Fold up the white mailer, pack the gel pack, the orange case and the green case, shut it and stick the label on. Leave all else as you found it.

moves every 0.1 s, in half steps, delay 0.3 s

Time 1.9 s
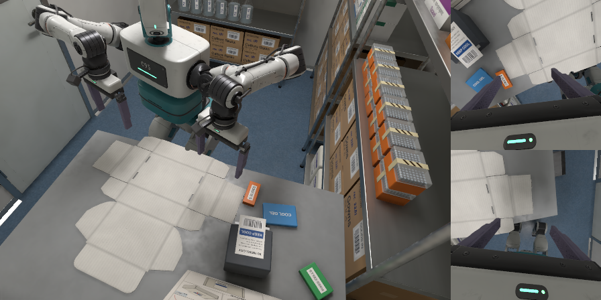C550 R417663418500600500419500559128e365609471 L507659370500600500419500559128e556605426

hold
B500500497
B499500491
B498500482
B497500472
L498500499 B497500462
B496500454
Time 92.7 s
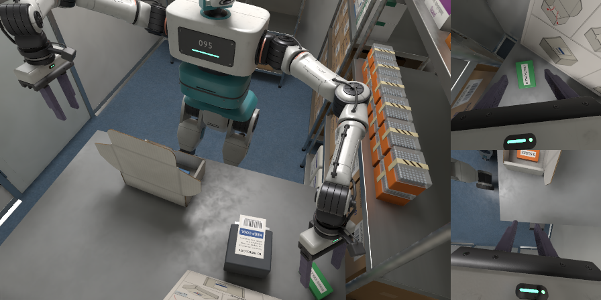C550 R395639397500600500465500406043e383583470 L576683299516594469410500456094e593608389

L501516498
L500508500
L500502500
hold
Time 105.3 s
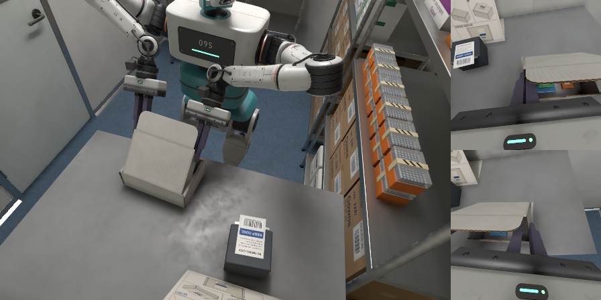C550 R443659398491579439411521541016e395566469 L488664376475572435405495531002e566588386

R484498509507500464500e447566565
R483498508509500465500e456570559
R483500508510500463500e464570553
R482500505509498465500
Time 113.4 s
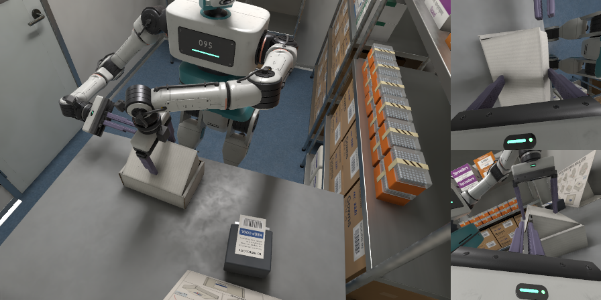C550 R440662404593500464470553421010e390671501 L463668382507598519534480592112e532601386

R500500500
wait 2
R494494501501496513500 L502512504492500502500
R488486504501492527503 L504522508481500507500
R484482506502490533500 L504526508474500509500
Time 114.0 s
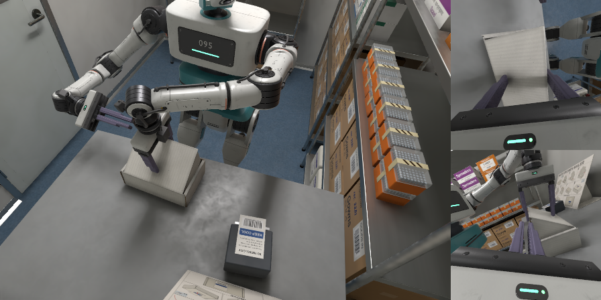C550 R435658406594500465470553421010e388668502 L463668382507598518534480592095e532601386

R485486504504492534500 L504526508477500509520e527484496
R483486503502492533500 L508520513488500504500
R483484503503490531495 L511516519500500500518
R484484499503490531500 L509518516
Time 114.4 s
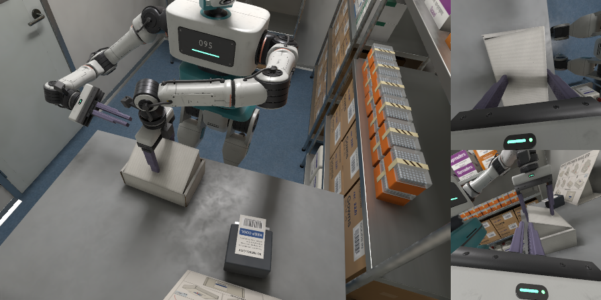C550 R433655407594515469466549420010e383662499 L463671383502600505535495594095e537599385

R484486494502492533494 L504522505
R485488490502492533500 L504530505
R486492486503492531500 L504530505
R489496481503492531500 L502522501
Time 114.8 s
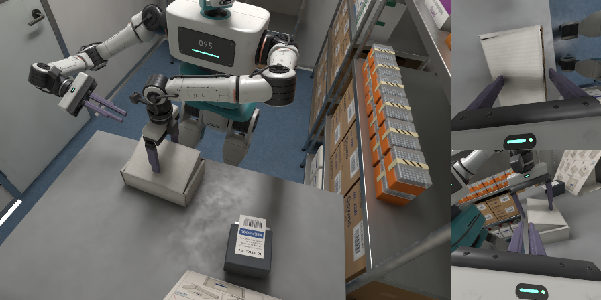C550 R429652407589538476460541418012e378654493 L464673385499600498535502594115e540597385

R493500478502490533495 L503516499
R497502476502490533500
R498504474503492531500e505462450 L503504499
R498506474503492531500e503454456 L504468498
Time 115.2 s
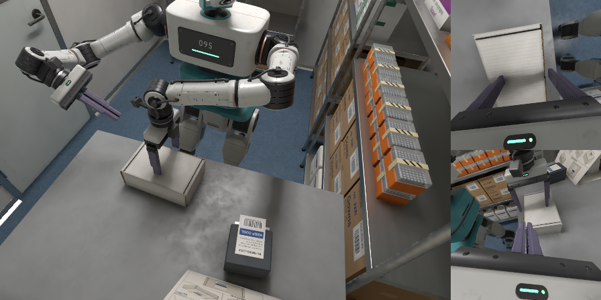C550 R426650405579559482456533416004e376646482 L465677386499600499535501594112e540599384

R499506476502492533500e504454462 L509426494501500498500
R500506478502492533500e506452463 L524412478494498501500
R500506478500492532500e507450464 L547430462486496503497
R501506477500492532500e510448463 L564458444479496506500
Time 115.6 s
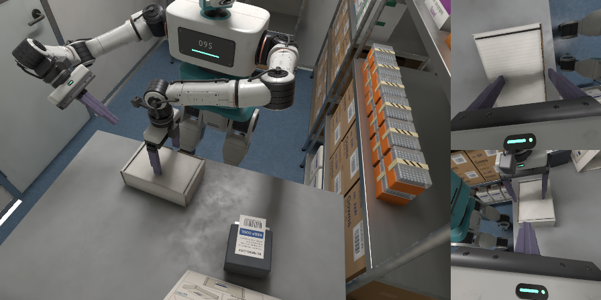C550 R426651399563577489456524414000e377637471 L465675386500600500535501594113e540598384

R501506477502490533500e513450466 L575478435475494505500
R500506478502492533500e518450462 L577488431474494507500
R500506478502492533500e521454466 L577490431474494507479
R500506478502492533500e524454463 L577490431474492507500
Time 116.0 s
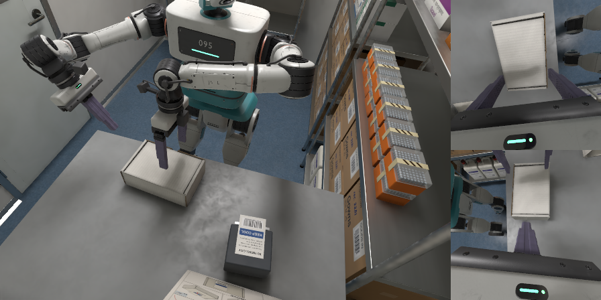C550 R426652395546589493456516411000e379626463 L472660380498600492533508594113e551590385

R500506478502492533500e528452466 L577490431472492505488
R500506478500490532500e529452467 L577490431472494505500e583508520
R500504478503492528500e530456470 L579490432474494507490e583510524
R500502486501496517500e519472482 L578488434474494507500
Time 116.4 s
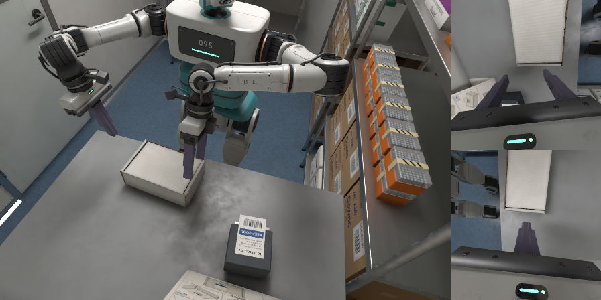C550 R426653390520598498460506409000e384616454 L491657363493595470527531591089e571588386

R501502496500498507500 L581496436472492505500
L583508447472492505500
L588524462474494507500
R500500500 L589540478477494506500
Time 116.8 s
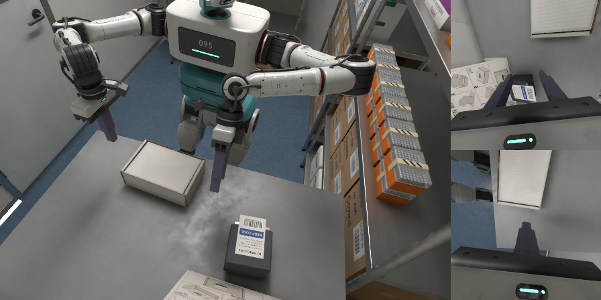C550 R426654386500600500464500407000e390607448 L508655348489587451521550584068e589591392

L580546491479494506497
L549530499486496503500
L517510499
hold
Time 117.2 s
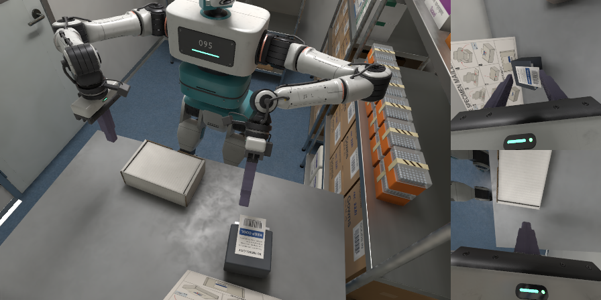C550 R426654386500600500465500406000e390607448 L527660339488575435514566574068e608601400

hold
hold
hold
L498530482500500500497
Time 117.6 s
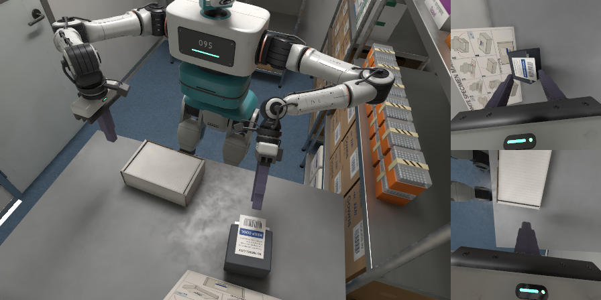C550 R426654386500600500465500406000e390607448 L533664339488570430511571570065e613606405

L495558465
L496554463e482506481
L496532473e487500487
L497514486
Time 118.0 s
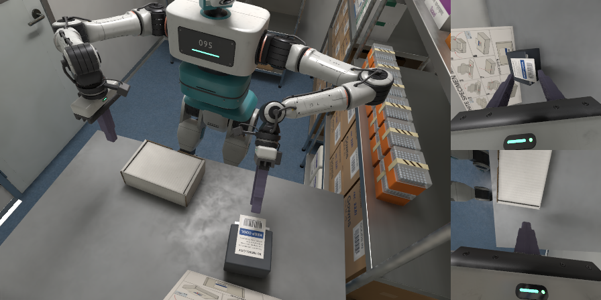C550 R426654386500600500465500406000e390607448 L533668337489571430512571570062e612606404

hold
hold
L500498500500500500460
L500498500500500500460
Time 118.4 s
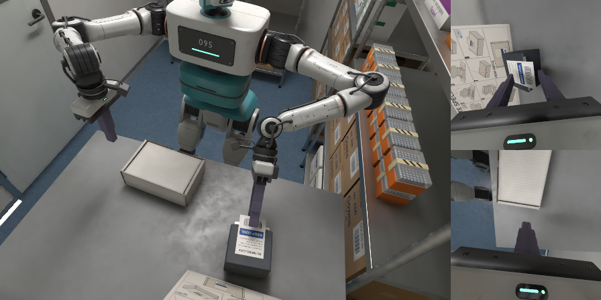C550 R426654386500600500465500406000e390607448 L532674332489571430511571570062e609607400

L500500500500500500460
hold
L502500501500500500460
L501498498500500500468
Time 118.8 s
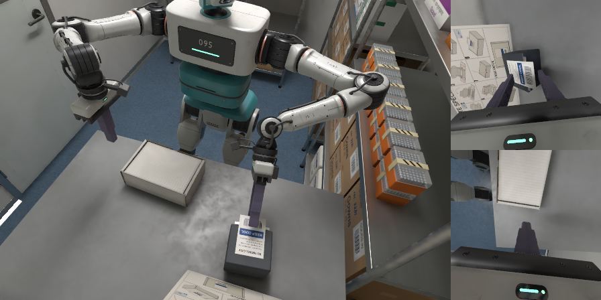C550 R426654386500600500465500406000e390607448 L532674332489571430512571570062e609607400

hold
hold
hold
hold
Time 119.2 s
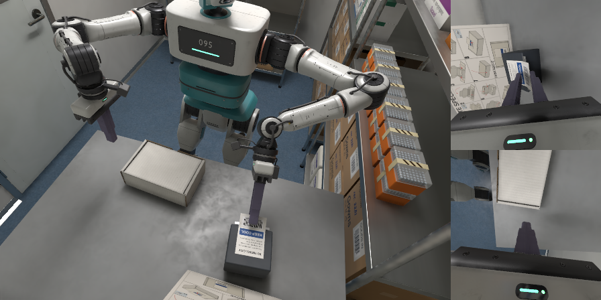C550 R426654386500600500465500406000e390607448 L532674332489571430512571570022e609607401

hold
hold
L498466503
L493424503
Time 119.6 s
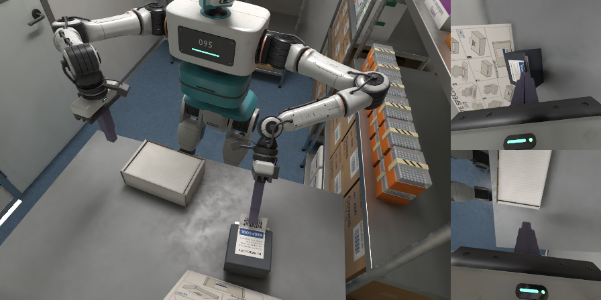C550 R426654386500600500465500406000e390607448 L532673331488570429511571569000e609607401

L482404517502502501500
L471414533500504500500e492464502
L458440552500506500500
L449462569500506500500
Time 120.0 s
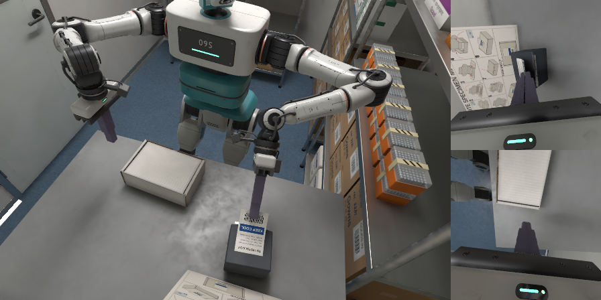C550 R426654385500600500465500406000e390607448 L531663331488571430511571570000e610605401

L445476579500506500500
L442484579500508500500
L437490576500508500500e447464474
L432492573500508500500e432458472
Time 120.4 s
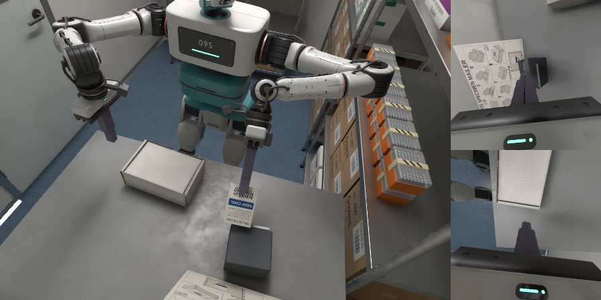C550 R426654386500600500465500406000e390607448 L521651344485571431514571569000e607598401

L423496564501508498500e419462467
L414498553501508498500e405466465
L409502543502508501500e399472471
L406504536502508501500
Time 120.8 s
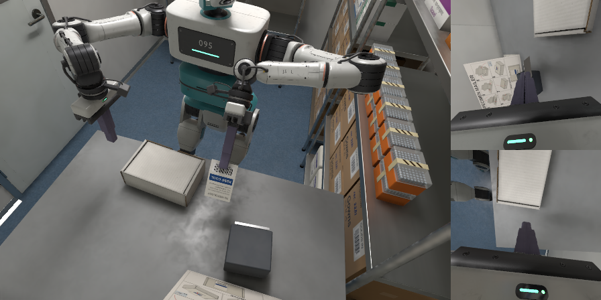C550 R426654386500600500465500406000e390607448 L507649361481570431519571568000e596591395

L405506535500508500500
L405504535500508500500
L406502533e400492498
L406504533e400492505
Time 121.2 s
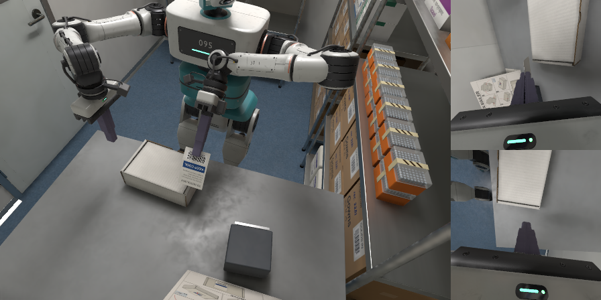C550 R426654386500600500465500406000e390607448 L488649370478571433523571567000e573585389

L405504535501502503500e397498513
L410504531e410502516
L446502519e446504512
L483500508
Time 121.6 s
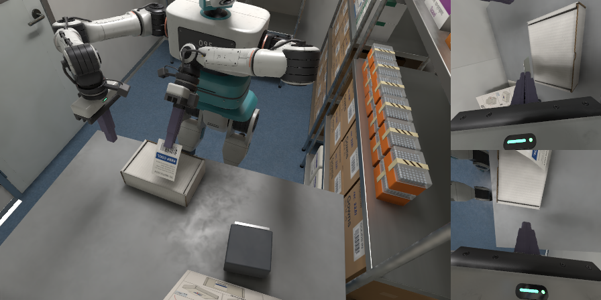C550 R426654386499600500465500406000e390607448 L469650376477571434525570567000e550583388

hold
R500500500 L501500498
L501504498
L502524501
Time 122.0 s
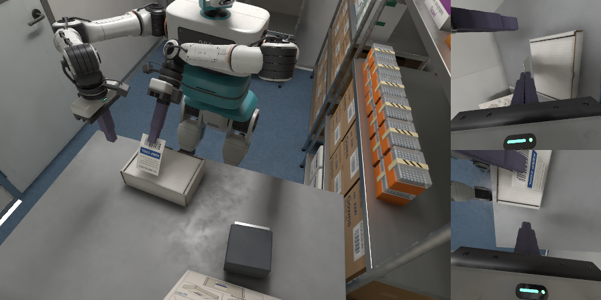C550 R426654386500600500465500406000e390607448 L457650381476571434524571567000e537583391

L503542507
L505540518
R506502499 L508534524
R543512490e516488487 L511534527
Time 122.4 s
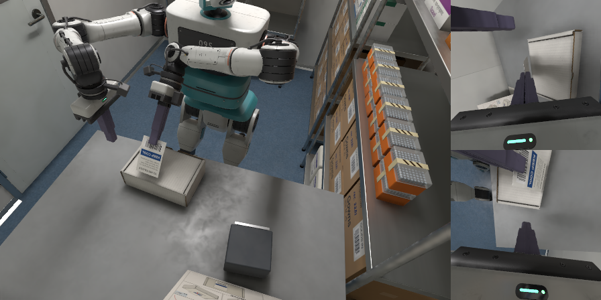C550 R426654386500600500465500406000e390607448 L457654381475571434524571567000e537584390

R578524480e538482468 L511540527
R596528475 L508542520
R598530476 L504540515
R593540480 L502534511
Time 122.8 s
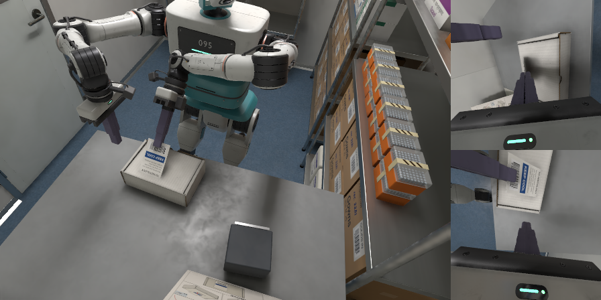C550 R431656384500600500465500406000e391606447 L459662386475571434524571566000e534588389

R579554486498498499500 L503528509e483508503
R550566497 L502516504
R523572508
R509558511
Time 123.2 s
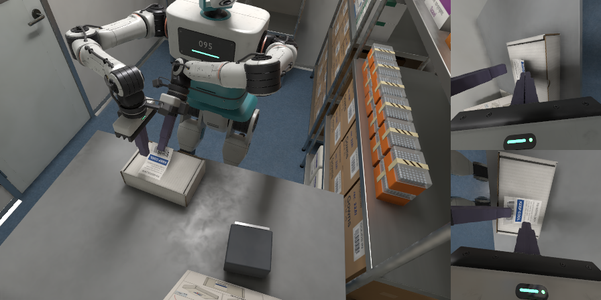C550 R452664379499600500465500406000e404607437 L460670390475571434524571566000e530593389

R502534504
R496518488 L500496500498498499500
R490516472
R483514457500500500500
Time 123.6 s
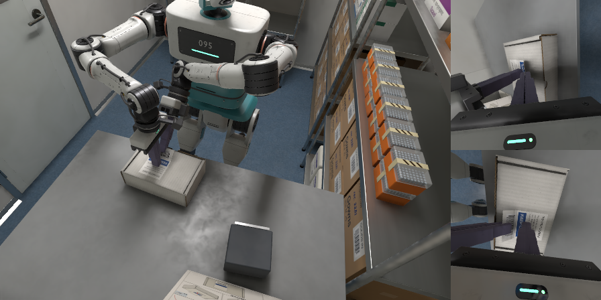C550 R457676380500600500466500406000e406614435 L460672390475571434525570567000e529593389

R477514451 L499494509500502500510
R483512467 L500496507
hold
hold
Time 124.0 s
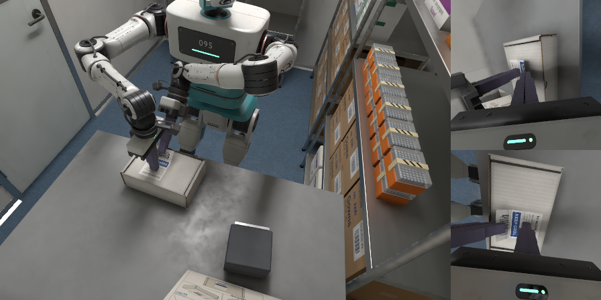C550 R456677376500600501466501406000e408615434 L460672389476571433524571566000e528593390

hold
L499500502502500501500
L502498501
L508480517
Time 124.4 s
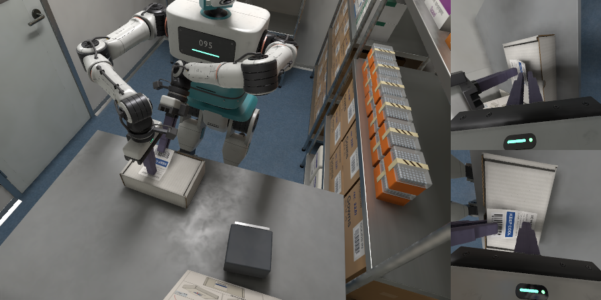C550 R455677373500600501466501406000e410615433 L460671390476570433524571566010e528593390

R495508497 L519462529501500498504
R495498497 L549464506504500498500
R497486498 L579476469509500497509
R504476508 L594484452522500493500
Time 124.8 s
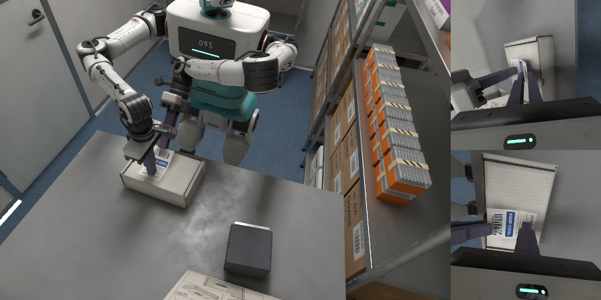C550 R454677373500600500466500406000e410615433 L462668393475571434524571566014e528592390

R509472523 L596482454531500487509
R510480536 L593476459533498486500
R514492543e479488513 L592472460535498487509e637500515
R518510548 L592468460536500486500e621504524
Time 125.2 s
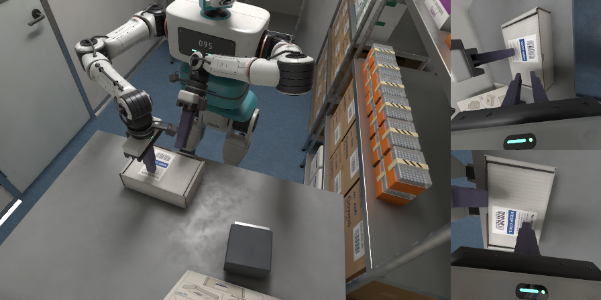C550 R455674374500600500466500406000e410614433 L479663387478579442527562574031e548588386

R517526547 L592464463535500487509e602510527
R510534531 L592466463528500490500e586514529
R504530512 L587468464520500492500
R502518504 L553480478
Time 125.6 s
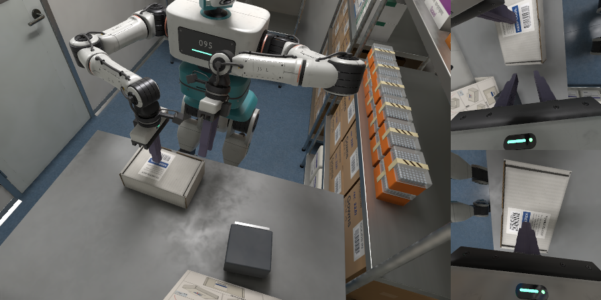C550 R458673382500600499466499406000e405612436 L496657379486591462531541586041e579589388

R502510504 L517494492502500497500
R503498509
R506488516
R508488520
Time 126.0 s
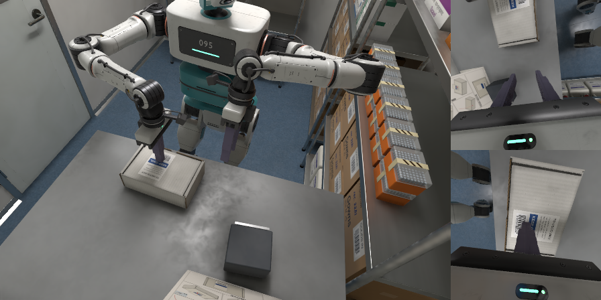C550 R459677386500600499466499406000e403615437 L513650373490597477533525591050e594591394

R509498526
R506512521
R505520511 L500500500
R502516504
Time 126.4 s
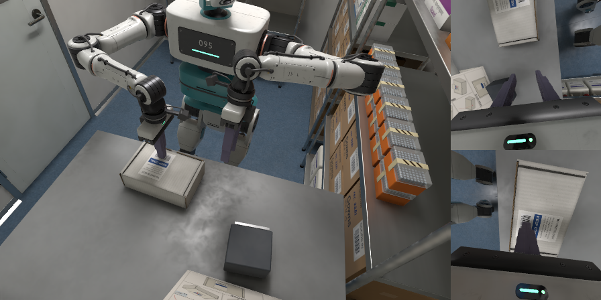C550 R460676390500600500466500406000e403614437 L513651372491597477533524591050e593591394

hold
hold
hold
hold
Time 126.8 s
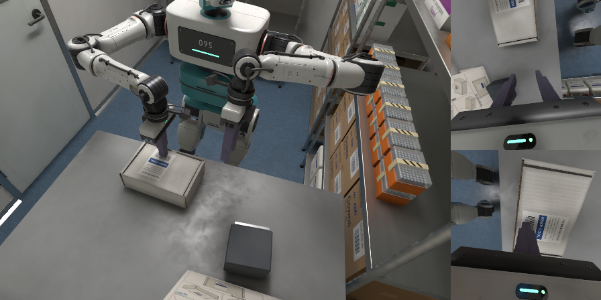C550 R461678391500600499466499406000e402615438 L513650373492597477533525591050e593591394

L499502497
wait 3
R501464503
R496422507503500499513
R472406517e482448517 L500498500
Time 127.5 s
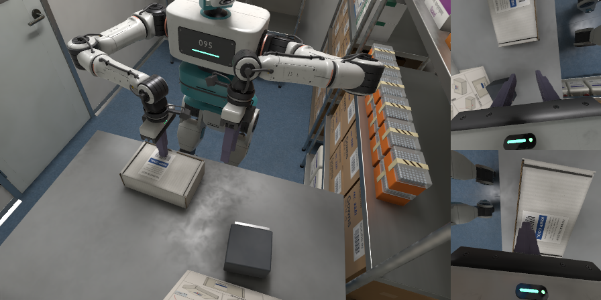C550 R461678391500600499466499406000e402615438 L513651372491597477533524591050e593591394

R446420531500500500525
R424440541
R414460549500500500530e436478563
R411468551e435480572
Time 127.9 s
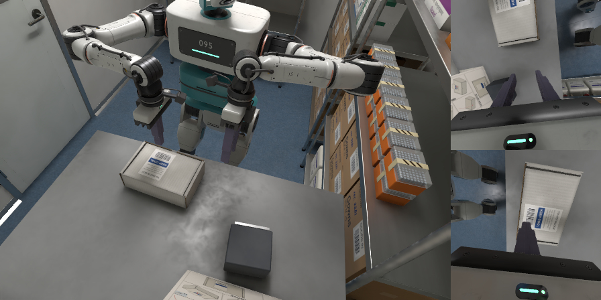C550 R457662394500600500466500406000e400609439 L513651372491597477533524591050e593591394

R409468553503500499513e442478576
R409468553e447484580
R414470549502500501500e456486576
R448482530e475490548
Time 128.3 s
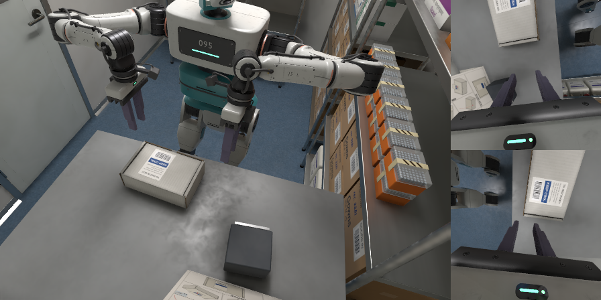C550 R438653405500600499466499406046e386603453 L513650372491597477533524591050e593591394

R483494511e493496514
Re501498498
hold
hold
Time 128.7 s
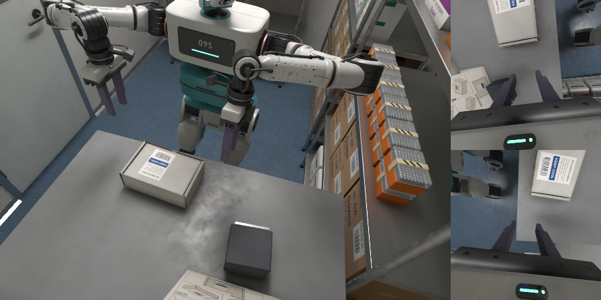C550 R424648413500600499466500406050e377600468 L513650372491597477533524591050e593591394

hold
hold
hold
hold
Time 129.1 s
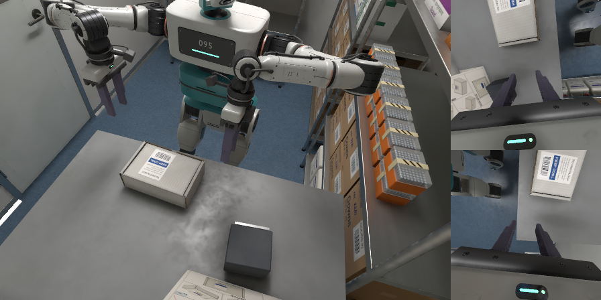C550 R424648413500600500466500406050e377600468 L513651372492597477533524591050e593591394

hold
hold
hold
hold
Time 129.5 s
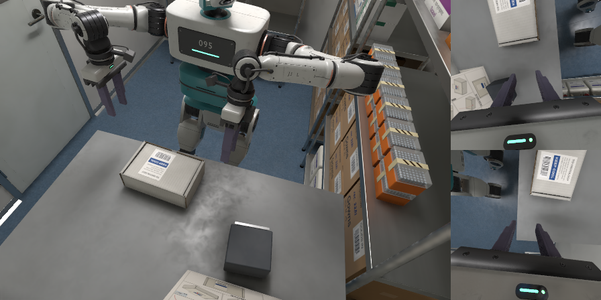C550 R424648413500600500466500406050e377600468 L513651372492597477533524591050e593591394

hold
hold
hold
hold
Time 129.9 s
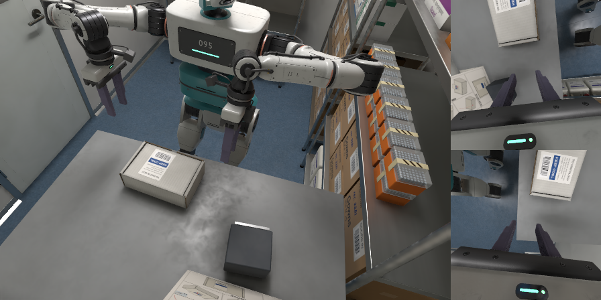C550 R424648413500600500466500406050e377600468 L513651372492597477533524591050e593591394

done
